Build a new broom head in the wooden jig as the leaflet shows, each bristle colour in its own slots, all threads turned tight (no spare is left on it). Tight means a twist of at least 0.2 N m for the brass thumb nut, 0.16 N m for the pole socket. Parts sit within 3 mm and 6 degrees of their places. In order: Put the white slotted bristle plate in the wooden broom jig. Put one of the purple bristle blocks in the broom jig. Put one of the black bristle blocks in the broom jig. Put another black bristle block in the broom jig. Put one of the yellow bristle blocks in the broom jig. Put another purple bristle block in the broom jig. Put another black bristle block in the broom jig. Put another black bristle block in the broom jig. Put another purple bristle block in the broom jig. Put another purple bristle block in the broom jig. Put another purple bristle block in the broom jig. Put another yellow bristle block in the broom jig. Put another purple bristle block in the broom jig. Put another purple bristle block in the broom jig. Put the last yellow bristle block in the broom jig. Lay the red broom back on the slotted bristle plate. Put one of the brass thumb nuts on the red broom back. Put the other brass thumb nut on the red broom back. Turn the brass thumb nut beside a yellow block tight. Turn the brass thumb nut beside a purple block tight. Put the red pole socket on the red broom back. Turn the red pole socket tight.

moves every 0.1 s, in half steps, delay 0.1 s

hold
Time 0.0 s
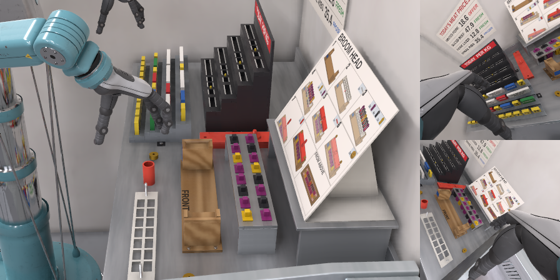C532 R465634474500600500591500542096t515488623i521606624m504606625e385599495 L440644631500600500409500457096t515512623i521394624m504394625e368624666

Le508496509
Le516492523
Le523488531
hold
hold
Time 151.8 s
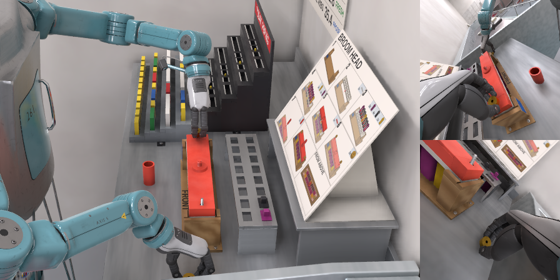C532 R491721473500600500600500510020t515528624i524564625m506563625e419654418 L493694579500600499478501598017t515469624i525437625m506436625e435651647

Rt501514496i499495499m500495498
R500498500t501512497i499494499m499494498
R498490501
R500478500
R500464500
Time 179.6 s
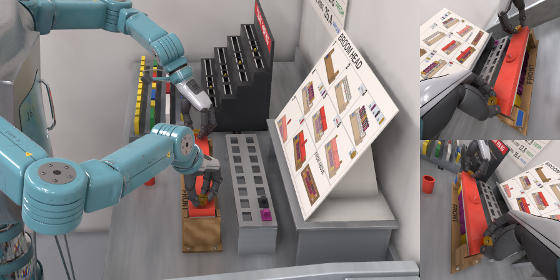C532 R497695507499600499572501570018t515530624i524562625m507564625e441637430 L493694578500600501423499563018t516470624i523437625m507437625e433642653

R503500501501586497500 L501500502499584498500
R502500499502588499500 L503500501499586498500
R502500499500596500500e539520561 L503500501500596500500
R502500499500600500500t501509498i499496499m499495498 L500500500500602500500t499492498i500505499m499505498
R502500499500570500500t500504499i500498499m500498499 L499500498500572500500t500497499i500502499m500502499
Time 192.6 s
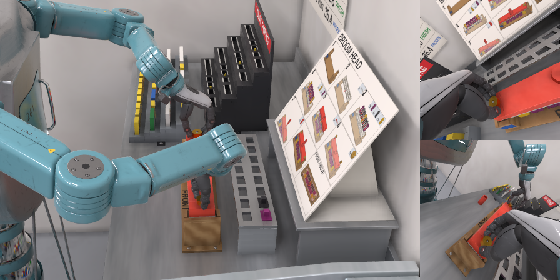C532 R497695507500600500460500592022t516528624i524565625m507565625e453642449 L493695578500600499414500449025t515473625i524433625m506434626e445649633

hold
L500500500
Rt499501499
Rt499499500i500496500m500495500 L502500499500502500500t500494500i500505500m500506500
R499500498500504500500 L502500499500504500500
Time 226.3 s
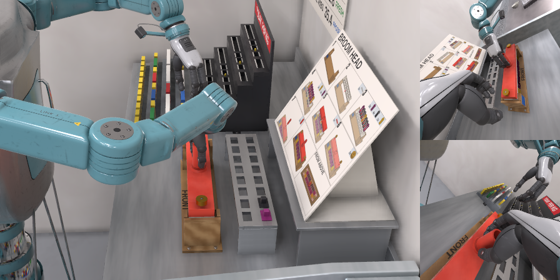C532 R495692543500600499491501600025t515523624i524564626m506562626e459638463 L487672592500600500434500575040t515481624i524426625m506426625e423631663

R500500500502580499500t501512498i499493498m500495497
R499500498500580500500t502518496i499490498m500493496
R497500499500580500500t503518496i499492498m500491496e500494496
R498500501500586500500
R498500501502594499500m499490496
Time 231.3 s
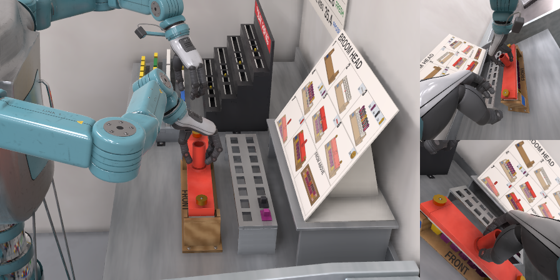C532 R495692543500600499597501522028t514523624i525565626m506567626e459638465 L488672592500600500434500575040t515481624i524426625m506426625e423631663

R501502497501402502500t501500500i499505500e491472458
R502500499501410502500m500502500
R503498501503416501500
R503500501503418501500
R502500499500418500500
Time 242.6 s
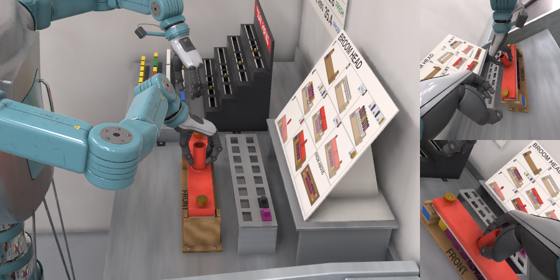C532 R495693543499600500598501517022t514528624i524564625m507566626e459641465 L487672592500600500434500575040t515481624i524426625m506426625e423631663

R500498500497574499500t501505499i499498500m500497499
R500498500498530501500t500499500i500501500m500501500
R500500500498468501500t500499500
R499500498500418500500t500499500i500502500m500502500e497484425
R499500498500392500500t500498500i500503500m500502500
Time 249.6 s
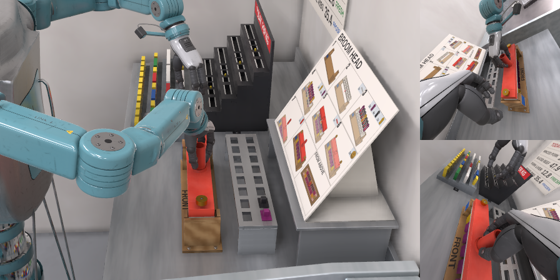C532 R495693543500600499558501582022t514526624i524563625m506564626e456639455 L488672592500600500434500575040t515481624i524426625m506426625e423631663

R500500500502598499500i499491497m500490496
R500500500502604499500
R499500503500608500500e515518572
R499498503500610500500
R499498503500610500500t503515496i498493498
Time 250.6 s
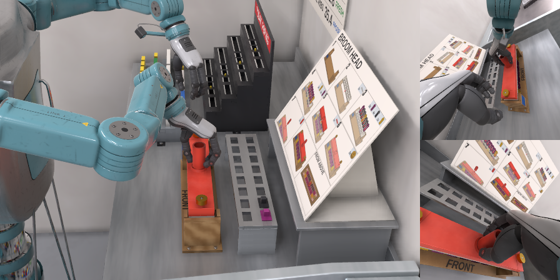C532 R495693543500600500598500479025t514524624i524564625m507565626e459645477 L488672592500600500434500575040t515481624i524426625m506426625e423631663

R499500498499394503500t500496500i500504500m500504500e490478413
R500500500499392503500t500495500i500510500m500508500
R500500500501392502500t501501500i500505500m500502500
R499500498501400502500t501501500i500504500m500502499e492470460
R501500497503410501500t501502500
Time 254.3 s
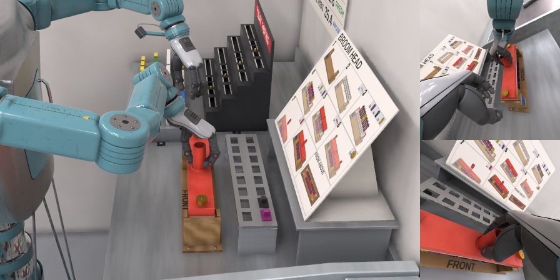C532 R495693543500600500594500466023t512528624i524566625m506566625e460642478 L487672592500600500434500575040t515481624i524426625m506426625e423631663

R500500500501418502500t502498500i500502500m500502500
R500500500500398500500t501498500i500503500m500503500e492478414
R500500500500394500500t501494500i500506500m500506500
R498500501500394500500
R499502498501394502500t501498500i500501500m500502500e489476446
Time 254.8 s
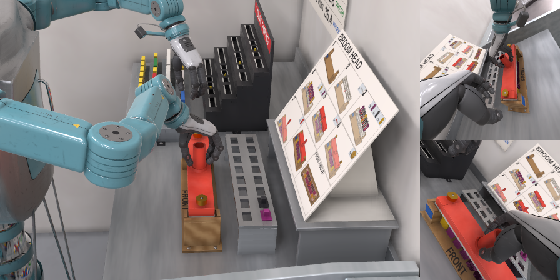C532 R495693543500600499591500541033t514523624i524571625m506571625e458639463 L487672592500600500434500575040t515481624i524426625m506426625e423631663

R499502498501404502500i500499500
R502498499501416502500
R503498501503432501500e501492502
R503498501502462499500
hold
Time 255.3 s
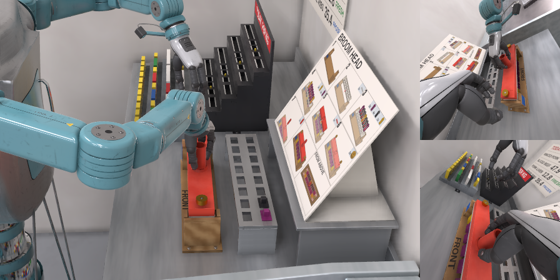C532 R495693543500600500537500593034t515522624i524571625m506571625e457634456 L488672592500600500434500575040t515481624i524426625m506426625e423631663

hold
hold
R500500500500502500500t500504500i500496500m500497500
R500500500500504500500m500496500
R500500500500504500500t500504500i500496500
R500500500500504500500t500499500i500496500m500496500
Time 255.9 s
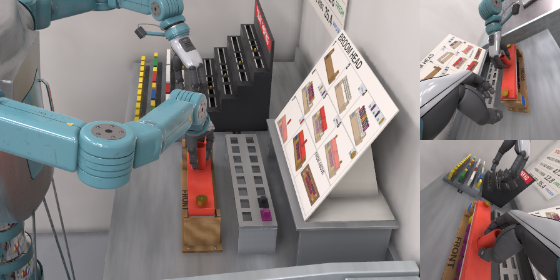C532 R495693543500600500538500592029t515524624i524568625m506568625e457634456 L487672592500600500434500575040t515481624i524426625m506426625e423631663

R500500500500504500500i500496500m500496500
R500500500500508500500i500496500
R500500500500530500500i500495500m500496500
R499502498498552501500t501504500i500499500m500499500
R499502498500564500500t501510498i499497498m500497498
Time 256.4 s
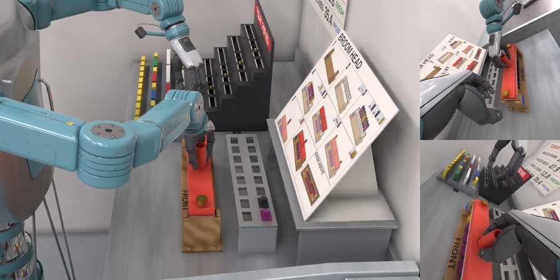C532 R495693543500600500548500588026t515523624i524564625m506565625e457634455 L488672592500600500434500575040t515481624i524426625m506426625e423631663

R500500500500568500500t502516496i499495498m500494497
R502500499500570500500t502515496i499494498m500492497
R502500499500570500500t503512497i499495499e511506533
R502498499502570499500t504513497m499490497
R501498497500568500500t506513497m499490496
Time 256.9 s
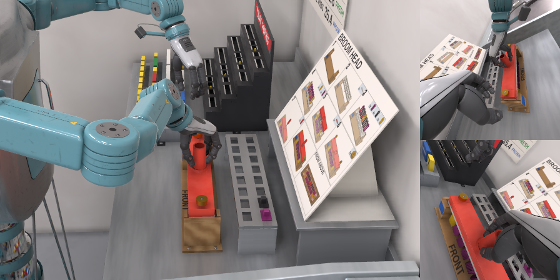C532 R495693543500600500592500540022t511527623i524562625m507567625e459636462 L487672592500600500434500575040t515481624i524426625m506426625e423631663

R501498497500552500500t508513497
R500500500500492500500i498495498
R499500498t510515497i498493498m499487496
hold
hold
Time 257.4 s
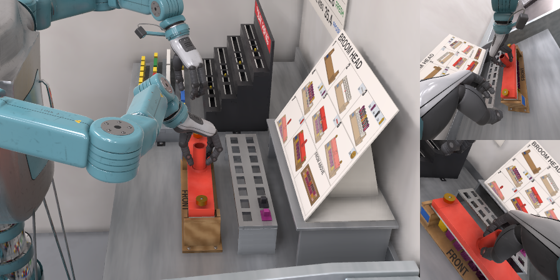C532 R495693543500600501596500526021t513528624i524562625m506566625e459637464 L488672592500600500434500575040t515481624i524426625m506426625e423631663

hold
R499500498500500500500t506513497i498494499m500491497
R499500498500498500500t502505499i499498499m500496499
R499498498500494500500t500499500i500501500m500501500
R499498498500490500500t500499500
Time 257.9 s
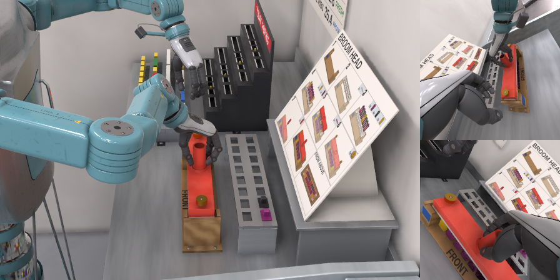C532 R495693543500600500596500527022t513527624i524562625m505566626e459637463 L488672592500600500434500575040t515481624i524426625m506426625e423631663

R499496498t500498500i500502500m500501500
R500492500t500498500i500502500m500502500
R500472500t500495500i500506500m500505500
R500450500t502491500i500511500m500507499e503466498
R500434500t502494500i499510500m501505499
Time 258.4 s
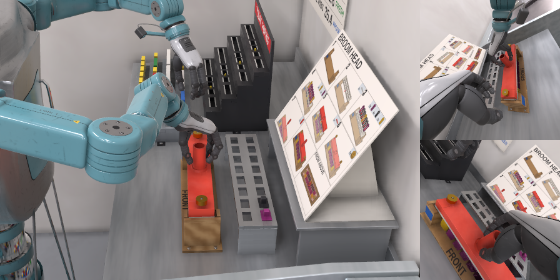C532 R495689543500600500595500531031t512523624i525567625m505571626e459634462 L488672592500600500434500575040t515481624i524426625m506426625e423631663

R500432496500498500500t502497500i499505500
R500452472500490500500
R500474446500480500500
R499486424498474501500
R498488415498470501500
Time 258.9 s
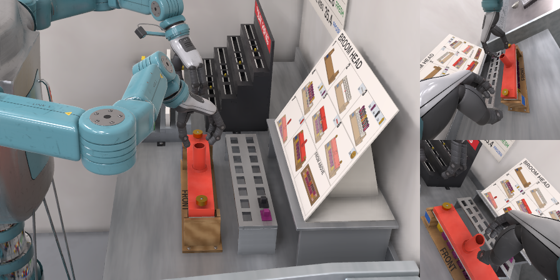C532 R495677535500600500591500541041t515518624i524575625m506575625e455628450 L488672592500600500434500575040t515481624i524426625m506426625e423631663

R496488412500468500500e450490409
R495490410501466502500e443490408
R496492407501466502500e440494419
R496494407500468500500
R497492409500468500500
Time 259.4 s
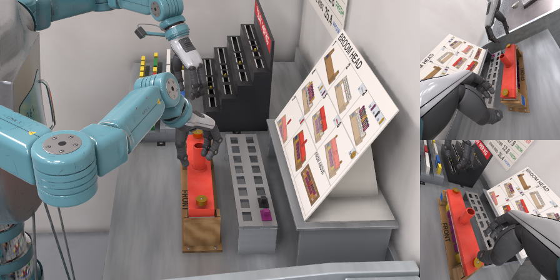C532 R494674511500600501575500566041t515518624i524575625m506575625e440626428 L488672592500600500434500575040t515481624i524426625m506426625e423631663

R495494414498468501500
R497494432498474501500
R497496453500482500500
R499498475500490500500
R499500491
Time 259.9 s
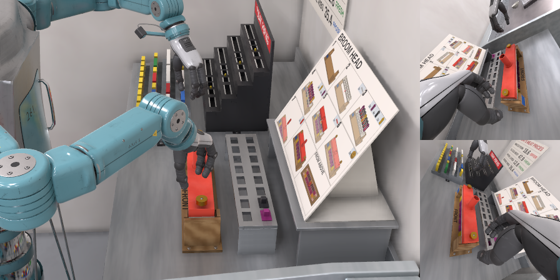C532 R493672493500600501559499581041t515518624i524575625m506575625e431627420 L487672592500600500434500575040t515481624i524426625m506426625e423631663

hold
hold
hold
hold
hold
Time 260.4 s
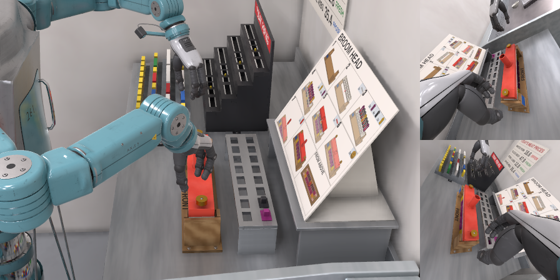C532 R492672493500600501558500581041t515518624i524575625m506575625e431627420 L487672592500600500434500575040t515481624i524426625m506426625e423631663

hold
hold
hold
hold
hold
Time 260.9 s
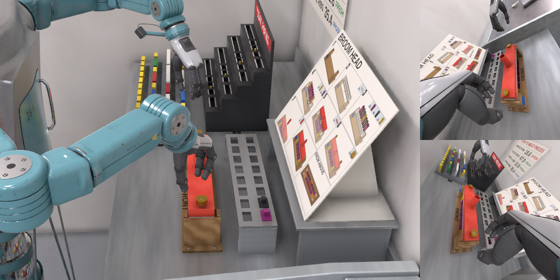C532 R492672493500600500558500581041t515518624i524575625m506575625e431627420 L487672592500600500434500575040t515481624i524426625m506426625e423631663

done
